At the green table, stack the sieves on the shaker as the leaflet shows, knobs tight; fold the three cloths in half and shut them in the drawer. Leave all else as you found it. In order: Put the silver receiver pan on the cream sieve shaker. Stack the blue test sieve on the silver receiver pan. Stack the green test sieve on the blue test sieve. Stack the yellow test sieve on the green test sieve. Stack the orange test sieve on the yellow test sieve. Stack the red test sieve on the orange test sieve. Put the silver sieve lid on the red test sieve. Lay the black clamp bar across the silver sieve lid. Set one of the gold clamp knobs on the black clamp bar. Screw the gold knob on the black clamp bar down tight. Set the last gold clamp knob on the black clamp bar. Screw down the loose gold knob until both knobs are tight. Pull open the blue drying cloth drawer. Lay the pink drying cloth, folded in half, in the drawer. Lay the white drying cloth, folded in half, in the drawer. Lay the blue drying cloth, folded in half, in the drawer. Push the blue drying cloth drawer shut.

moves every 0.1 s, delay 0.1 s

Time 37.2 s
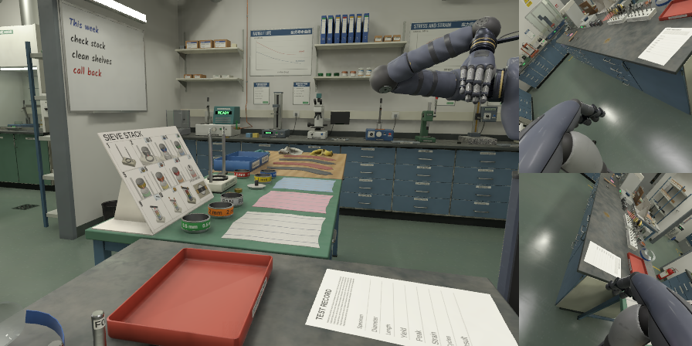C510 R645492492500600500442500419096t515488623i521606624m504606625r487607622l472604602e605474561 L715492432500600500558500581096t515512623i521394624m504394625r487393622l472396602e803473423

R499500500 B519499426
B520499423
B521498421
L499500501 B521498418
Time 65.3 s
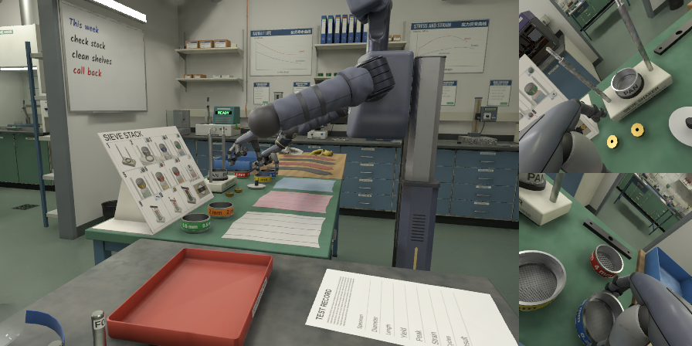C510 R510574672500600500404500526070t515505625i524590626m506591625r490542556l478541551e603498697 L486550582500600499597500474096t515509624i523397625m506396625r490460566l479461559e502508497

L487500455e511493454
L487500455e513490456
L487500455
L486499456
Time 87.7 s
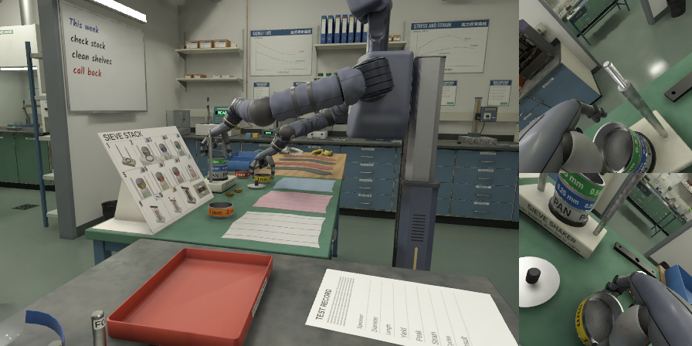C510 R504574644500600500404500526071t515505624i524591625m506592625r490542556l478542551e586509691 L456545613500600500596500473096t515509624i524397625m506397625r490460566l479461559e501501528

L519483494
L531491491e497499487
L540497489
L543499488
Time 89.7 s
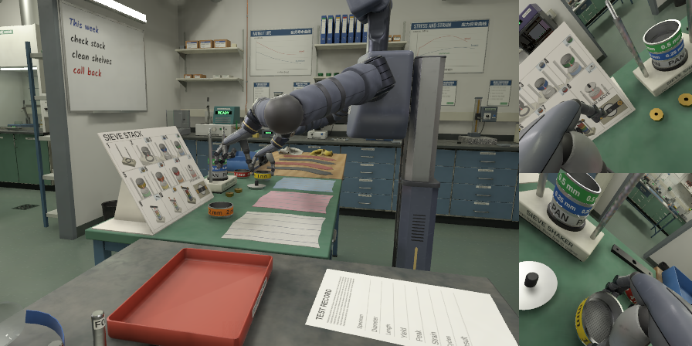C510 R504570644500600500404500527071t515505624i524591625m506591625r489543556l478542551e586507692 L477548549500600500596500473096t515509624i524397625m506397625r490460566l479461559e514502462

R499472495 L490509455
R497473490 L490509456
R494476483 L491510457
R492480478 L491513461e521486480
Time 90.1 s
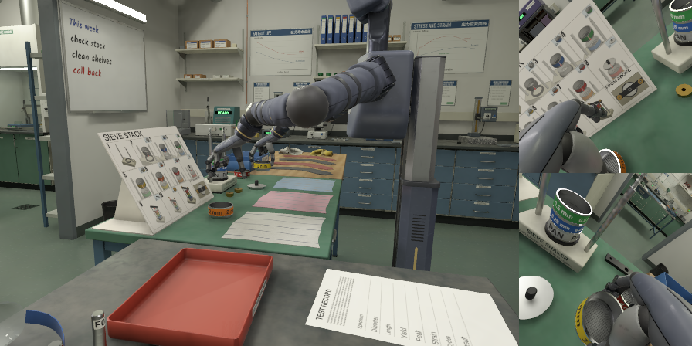C510 R503558641500600500404500527071t515505624i524591625m506591625r489543556l478542551e584503692 L473553530500600500596500473096t515509624i524397625m506397625r490460566l479461559e526498447

R490483474 L493520470
R489484472 L495525481
R489486471 L498529491
R489486471 L500529497
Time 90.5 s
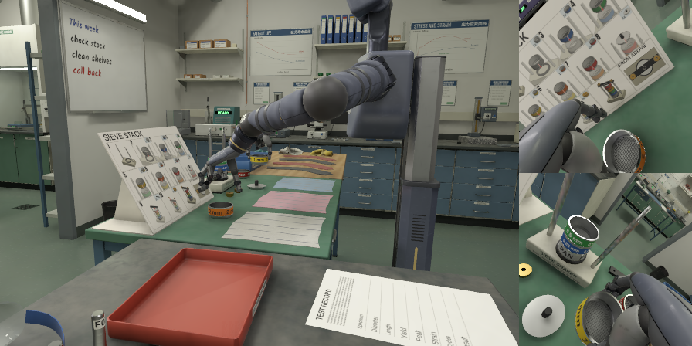C510 R499550630500600500404500526071t515505624i524591625m506591625r489543556l478542551e573504688 L469561516501600500596500473096t515509624i524397625m506397625r490460566l479461559e533495441

R489485471 L501525499
R489485471 L500518500
R489485471 L500512500
R488486473 L501507501
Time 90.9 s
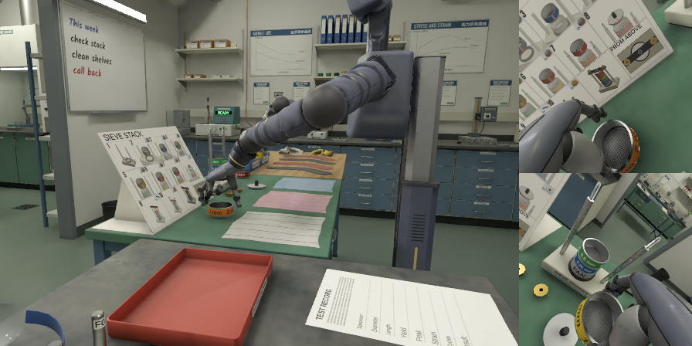C510 R494543617500600500404500527071t515505624i524591625m506591625r489543556l478542551e560505680 L469572515501600500596499473096t515509624i524397625m506397625r490460566l479461559e533499442

R485488477 L500503500
R483490483
R479492490
R475495496500500501500
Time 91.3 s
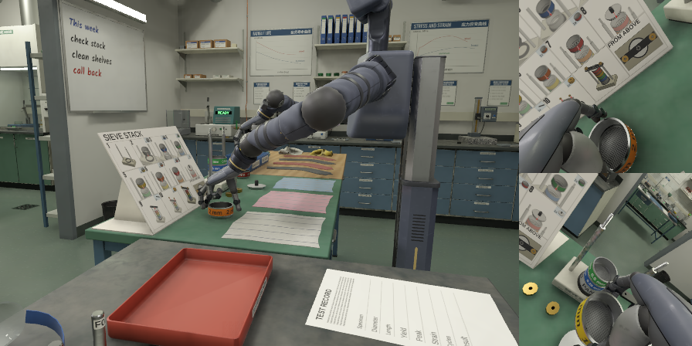C510 R487538607500600500404500527071t515505624i524591625m506591625r489543556l478542551e550503671 L469574515501600500596500473096t515509624i524397625m506397625r490460566l479461559e533499443

R471498502
R469500506
R467501508
R468501509
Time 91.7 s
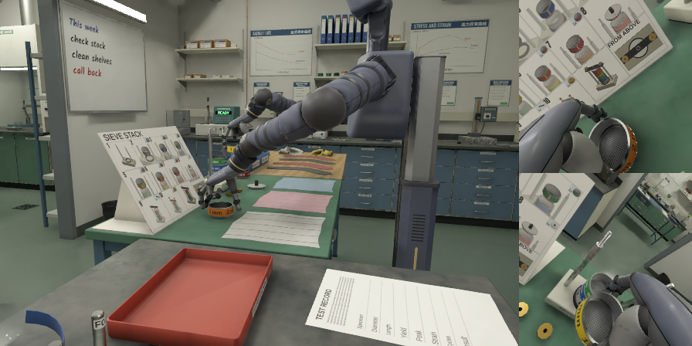C510 R474537607500600500404500527071t515505624i524591625m506591625r489543556l478542551e545501666 L469574515500600500596500473096t515509624i524397625m506397625r490460566l479461559e533499443

R471503508
R475504507e494502491
R480503506
R485503505
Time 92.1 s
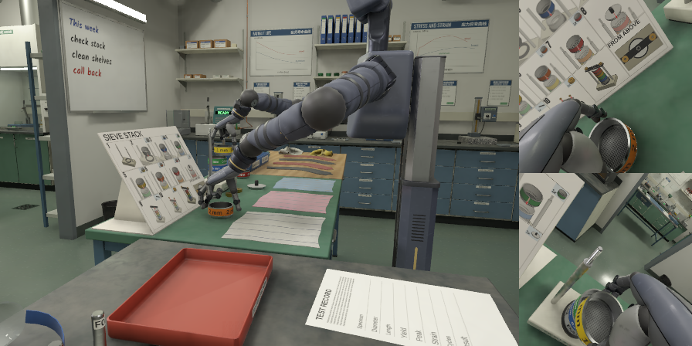C510 R461538611500600500404500526071t515505624i524591625m506591625r489543556l478542551e541500662 L469574515500600500596500473096t515509624i524397625m506397625r490460566l479461559e533500443

R490501503
R494501501
hold
hold
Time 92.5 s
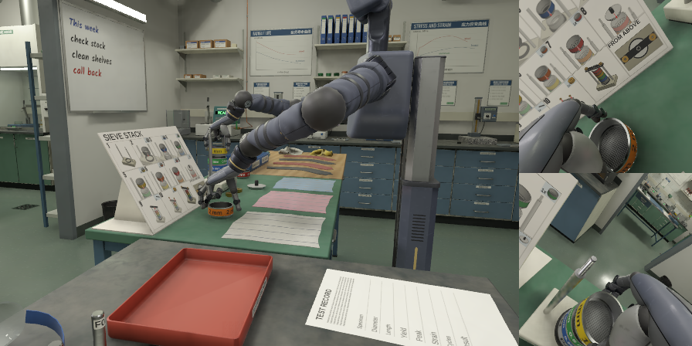C510 R456540612500600500404500526071t515505624i524591625m506591625r489543556l478542551e540500660 L469574515500600500596500473096t515509624i524397625m506397625r490460566l479461559e533500442

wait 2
R500500501
R500501501
R500502501
R500502500
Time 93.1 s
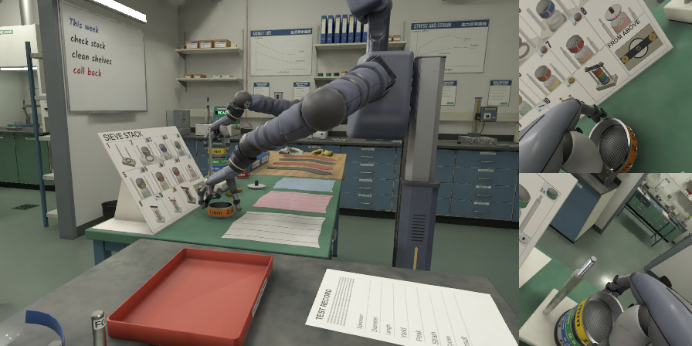C510 R456540612500600500404500526071t515505624i524591625m506591625r489543556l478542551e540500660 L469574515500600500596500473096t515509624i524397625m506397625r490460566l479461559e533500442

R500503500
R500503500
R500503500
R500503500
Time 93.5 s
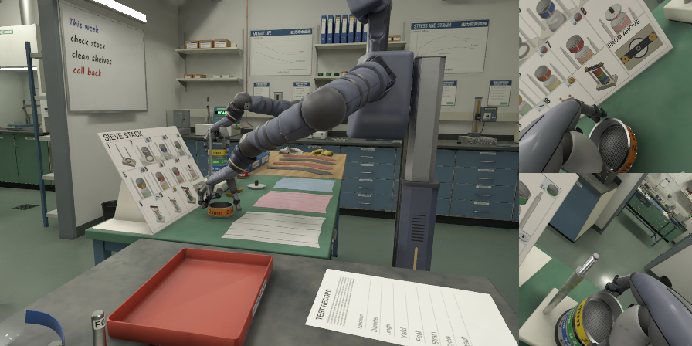C510 R456541613500600500404500527071t515505624i524591625m506591625r489543556l478542551e540501660 L469574515500600500596500473096t515509624i524397625m506397625r490460566l479461559e533500442

R501503500
R501503500
R500502500
R500502500
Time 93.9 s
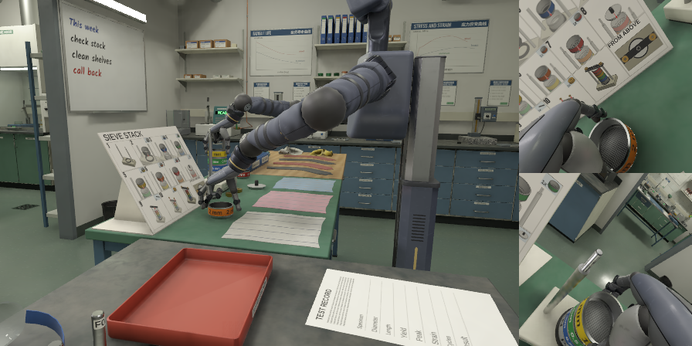C510 R456543613500600500404500526071t515505624i524591625m506591625r489543556l478542551e540501660 L469574515500600500596500473096t515509624i524397625m506397625r490460566l479461559e533500443

hold
Ri498490500m501490499
R500501500
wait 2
Rt501514500i499493501m500493500 Lt500494500i500504500m500505500
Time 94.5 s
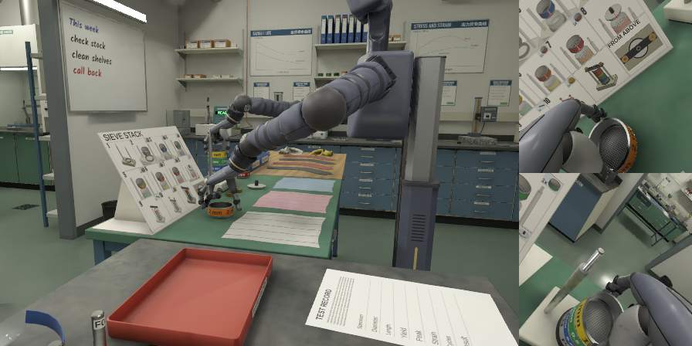C510 R456543612500600500404500527071t515505624i523591625m507591625r489543556l478542551e540501660 L469574515500600500596500473096t515509624i524397625m506397625r490460566l479461559e533500443

Rt500504500i500498500m500498500 Lt500487500i500511500m500512500
Rt500499500i500501500m500501500 Lt500488500i500511500m500512500
Rt500498500i500502500m500502500 Lt500490500i500510500m500511500
Rt500497500i500503500m500503500 Lt500496501i500501500m500502500
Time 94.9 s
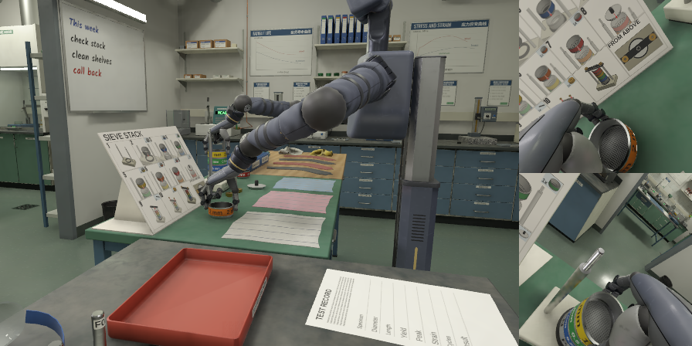C510 R456543612500600500404500527074t515503624i523592625m506593625r489543556l478542551e540501660 L469574515500600500596500473075t515497624i524408626m506408625r490460566l479461559e533500443

Rt500495500i500504500m500504500r500500501 Lt501482501i499506501m500507500r500499498l500500498
Rt500488500i500508501m500512500r501497503l500500503 Lt501468498i499512501m500513499r500500497
Rm500508500r500498506l501498505 Lt502464495i499516500m500516498r500500497l501500497
Ri500504500m500505500r500499504l501498506 Lt502465494i499518499m500518497r500500497
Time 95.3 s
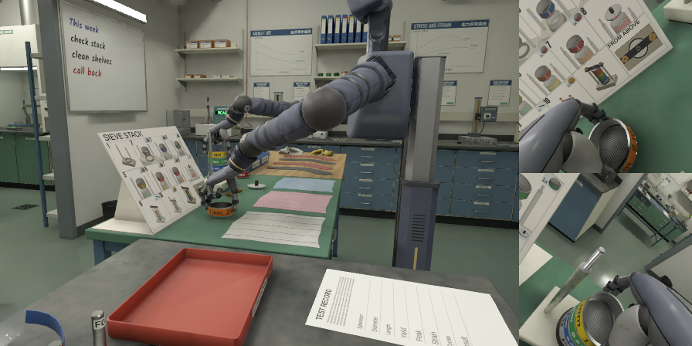C510 R456543612500600500404500527092t515494624i524600626m507601626r490541558l478542552e540502660 L469574515501600500596500473071t515494625i524408626m506408625r490460564l479461557e533500442

Ri500502500r500500503l500499503 Lm500519497r500500497l501499498
Rr500500502l500500502 Lr500500497l501499498
Ri500501500r500500502l500500502 Lt501466495i498517500m500518498r500500497l500500498
Rr500500502 Lt501470496i498515500m500515498l500500498
